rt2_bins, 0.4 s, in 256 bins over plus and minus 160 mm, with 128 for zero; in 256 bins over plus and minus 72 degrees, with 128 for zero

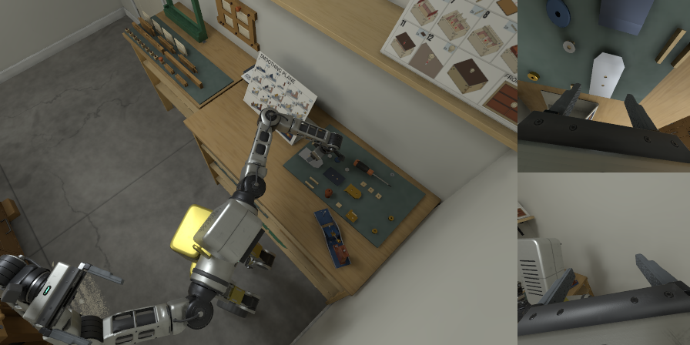R -38 -273 683, 97 6 -24, 8 -99 7, 110. L 208 594 79, -35 16 -92, -42 -91 0, 79. Base. Camera 314 -164 1321, -23 41 -88, 93 37 -7

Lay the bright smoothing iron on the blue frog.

0 128 128 128 128 128 128 0 128 128 121 129 129 128 71 128 128 128
